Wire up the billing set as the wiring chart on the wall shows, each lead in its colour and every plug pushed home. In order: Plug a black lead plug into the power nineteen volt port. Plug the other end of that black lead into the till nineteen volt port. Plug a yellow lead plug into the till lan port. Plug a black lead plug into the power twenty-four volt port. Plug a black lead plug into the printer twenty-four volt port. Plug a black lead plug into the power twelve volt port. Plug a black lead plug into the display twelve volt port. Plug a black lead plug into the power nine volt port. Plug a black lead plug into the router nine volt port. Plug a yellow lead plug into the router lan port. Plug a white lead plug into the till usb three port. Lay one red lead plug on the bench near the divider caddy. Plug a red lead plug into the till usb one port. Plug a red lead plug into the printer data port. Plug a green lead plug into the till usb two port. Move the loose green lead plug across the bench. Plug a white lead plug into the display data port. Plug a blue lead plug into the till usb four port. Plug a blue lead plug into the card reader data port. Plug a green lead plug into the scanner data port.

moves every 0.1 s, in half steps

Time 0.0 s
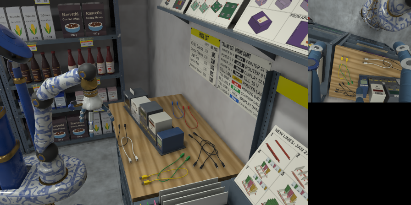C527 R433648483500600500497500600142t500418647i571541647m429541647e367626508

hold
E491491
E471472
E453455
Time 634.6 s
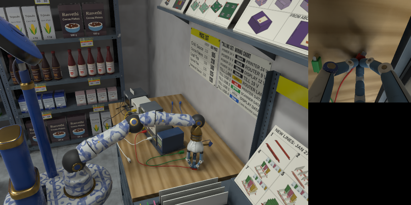C527 R552728502495598479481478404002t500489646i507504646m494505646e473664511

R503508499531502506500t500499502i499500502
R504506497527502517500t500496502m498499502
R502508496517502515500m499498501
Rt500498500i501498502m501499500
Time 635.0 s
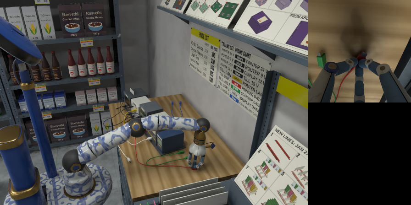C527 R552728501489599496480494402004t500487648i505503646m491504648e478666502

Rt500500499i504500502m503499498
Ri506500502
R499510502502500501500t500499497i512505495m496503493
R498514504507500499500t500494489i517510480m488508488
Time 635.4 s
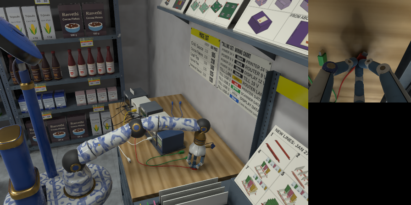C527 R552728502488599497480495402004t500486646i506504645m491504646e478666502

R496518505509500495500t500491488i521512480
R493514505505500494500i515509489m492505492e481480522
R493510505501500494500i503502502
R496506503499500493500t500500498i497498506
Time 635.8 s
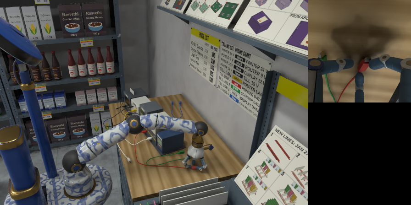C527 R551731503492600501480500402031t500478635i524514627m481510634e474662506

R496502503498500490500t500500499i495497504
R497500505498500490500t500500499i496498503
R498502504497498492500t500500499
R498502499498490495500
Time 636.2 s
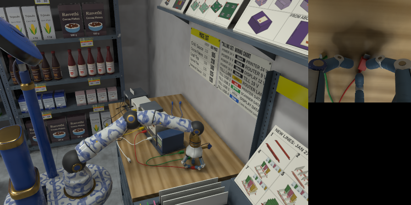C527 R550732504499600500481500402027t500478633i518511632m481511633e470658509

R496502498500484496500
R496504498499482497500
R496502498499480497500
R497504496500480496500
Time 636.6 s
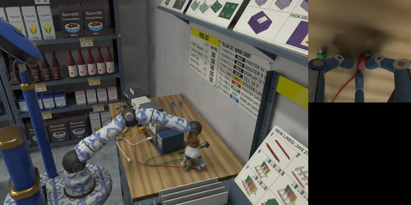C527 R550732503502600499494499400026t500479633i518510632m481511633e468655510

R497504496498480495500i501501502
R499504497496482494500
R499504497497482492500
R497504496497482492500i503502502
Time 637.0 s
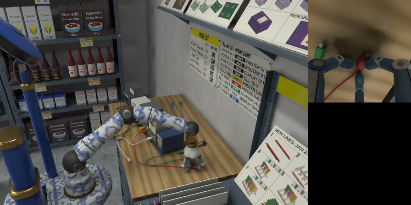C527 R550732502508600498509497400026t500479633i517510632m481511633e466651511

R497504496498482490500
R499506497496482489500i503503503
R499506497494482488500i504503503
R500506496494484488500
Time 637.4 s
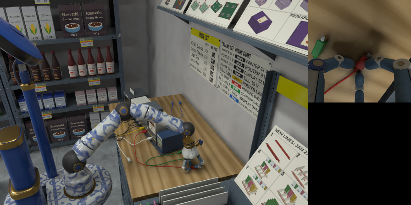C527 R549732502516599497522493403026t500479633i517510632m481511633e462647512

R500506496495484487500
R500506496493484486500i504503504
R502506496493484486500
Ri504504504
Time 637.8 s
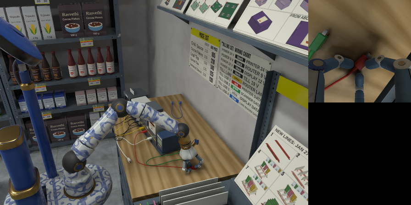C527 R549733501526596495531487406027t500479633i518510632m481511633e457643513

hold
hold
R500504500499494493500
R498502504498488486500
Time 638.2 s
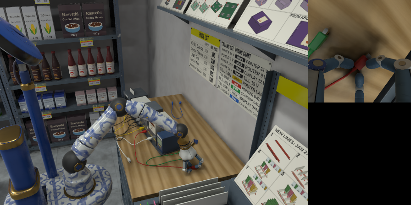C527 R550733501531595495535484408028t500479633i519511633m481511633e456641513

R497502505499482488500
R501502507500480496500i502501502
R502500505500486500500i501499501
hold
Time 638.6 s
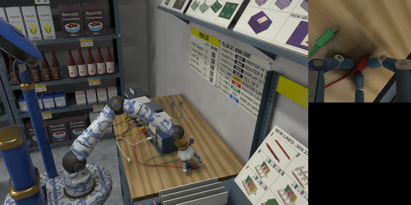C527 R550733502536593499545482413030t500478633i521514635m481511633e454638511

Ri500498500
Ri499498499
R500502500501500498500t500502500i496496499m503499500
R500502500502500492500t500504500i493496498m505498500
R496502500500500487500t500504500
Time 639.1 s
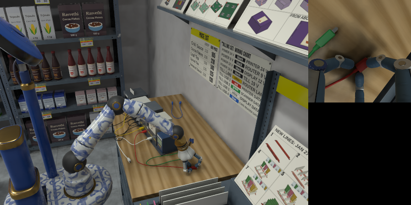C527 R550733502538592499545481413025t500480633i519511634m483510633e454638510

R496502500500500482500t500504500i494497499m504497500
R496502500500500478500t500503500i495497499m504497500
R496502500499500473500t500503500i495497499m504497500
R496504500500500471500t500503500i495497500m504497500
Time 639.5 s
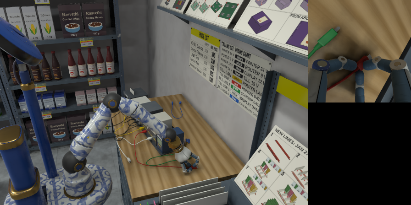C527 R549733503551586499542475413014t500485632i513508633m488507633e449633508

R496506498499500473500t500504500m504497500
R496506498499500479500t500504501i496497500m504497500
R498506499498500490500t500504501i496497500m504497500
R501506498t500499500i499500499m500499499
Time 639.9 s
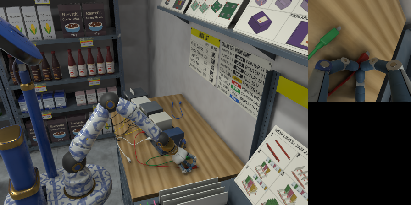C527 R548732503565576499537468413005t500489633i509505633m492506633e448629502

Rt500501498i497499497m503497496
Rt500503496i495497495m506495494
Rt500505497i494496496m507494494
Ri495497497
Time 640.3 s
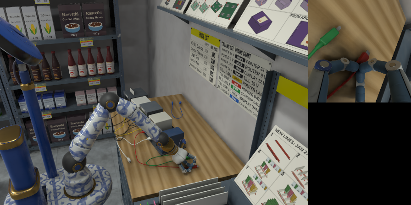C527 R548732503565576499536468413002t500489631i506503630m493506632e448629502

Ri495498497
Rt500507496i492496495m510493492
Rt500508495i491495493m511492490
Rt500509495i490495493m512491490
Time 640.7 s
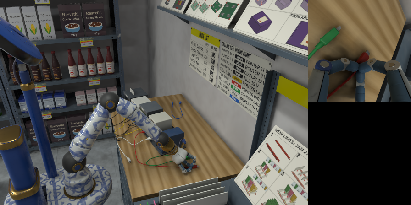C527 R548732503565576499537468413001t500489632i506502630m493506633e448629502

hold
Rt500509494
hold
hold
R501492498499498502500
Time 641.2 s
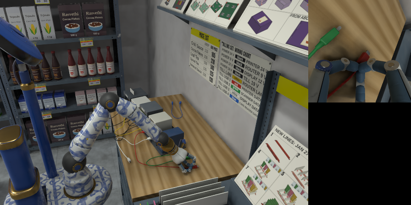C527 R548732503565576499536468413001t500490632i506502630m493506633e448629502

R499476497499496506500
R497456496499494511500t500508495i492496495m511492491
R493444497498492513500t500507496i493497496m509493492
R486432491498490513500m510492492
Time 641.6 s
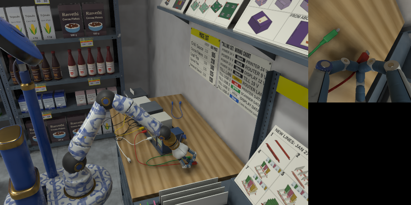C527 R547722502558581502544470415001t500490632i505502631m493506633e443627504

R479422488500488513500t500508495i491496494m511492491e461476493
R471412482500486513500t500509494i490495493m513491489
R467404482498484513500t500510493i489495492
R467400482497484512500m513490488
